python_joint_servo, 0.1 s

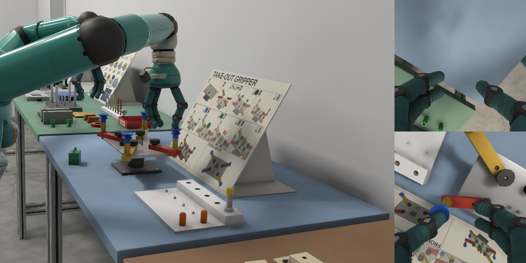R joints 135 61 -85 91 107 -96 -70, 544 -147 997, 6 -6 -100, -62 78 -9, 38, tips 0 -28 145, 12 27 147, -12 27 147. L joints 134 104 -81 121 -64 101 -94, 392 335 1005, 0 0 -100, -78 -63 0, 41, tips 0 30 145, 12 -29 146, -12 -29 146. Torso joints 366. Base. Camera 250 -1367 1217, 29 94 -19, 96 -29 5
right.servo_j([2.359, 1.066, -1.478, 1.583, 1.872, -1.673, -1.218])
right.gripper.move(0.038)
right.move_thumb(0.000, -0.028, 0.145)
right.move_index(0.012, 0.027, 0.147)
right.move_middle(-0.012, 0.027, 0.147)
left.servo_j([2.338, 1.823, -1.416, 2.104, -1.123, 1.760, -1.639])
left.gripper.move(0.041)
left.move_thumb(0.000, 0.030, 0.145)
left.move_index(0.012, -0.029, 0.146)
left.move_middle(-0.012, -0.029, 0.146)
torso.move(0.366)
base.move(0.000, 0.000, 0.000)

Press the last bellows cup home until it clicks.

right.servo_j([2.355, 1.070, -1.497, 1.594, 1.872, -1.650, -1.219])
right.move_thumb(0.000, -0.029, 0.145)
right.move_index(0.012, 0.027, 0.146)
right.move_middle(-0.012, 0.027, 0.146)
left.servo_j([2.338, 1.820, -1.416, 2.101, -1.123, 1.761, -1.640])
left.move_thumb(0.000, 0.029, 0.146)
left.move_middle(-0.012, -0.028, 0.147)
